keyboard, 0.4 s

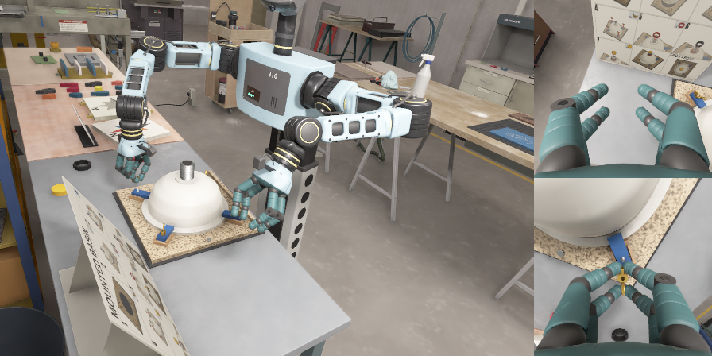R -329 623 1000, 0 100 0, -53 0 -85, 0, tips 19 -8 130, 19 7 131, -19 8 131, -19 -7 130. L 25 481 650, -42 79 -45, -73 0 69, 38, tips 18 27 131, 19 -27 131, -19 -27 131, -19 27 130. Base. Camera 712, 7 50 86, 99 -13 0

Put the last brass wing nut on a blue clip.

R> d8 f14 s6 j1 L> x1
